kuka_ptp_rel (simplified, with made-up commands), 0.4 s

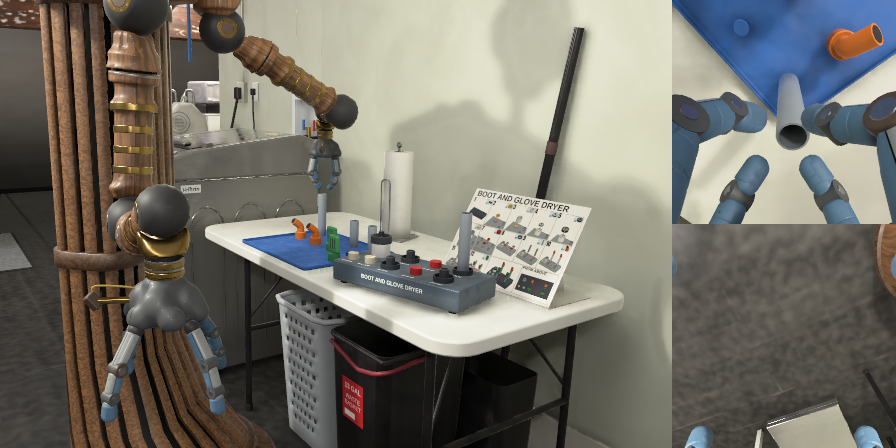R joints 5 -5 50 112 4 -109 -119, 301 -599 93, 0 0 -100, 42 91 0, 195, tips 0 -110 179, 109 0 179, 0 109 179, -109 0 179. L joints 34 60 83 81 -59 -93 -62, 251 885 213, 0 -2 -100, -63 -77 1, 44, tips 0 32 178, 32 0 179, 0 -32 179, -31 0 178. Torso joints 493. Base. Camera 720 -1440 547, -17 96 -20, 98 18 2

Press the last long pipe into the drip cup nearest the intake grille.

R: PTP_REL {A1 0.00, A2 0.08, A3 0.04, A4 0.05, A5 -0.06, A6 -0.11, A7 -0.06}
L: PTP_REL {A1 2.21, A2 0.20, A3 -0.26, A4 -2.36, A5 -0.10, A6 0.97, A7 -0.06}
L: GRIP(43.7)
SET_torso({t1 -0.8})
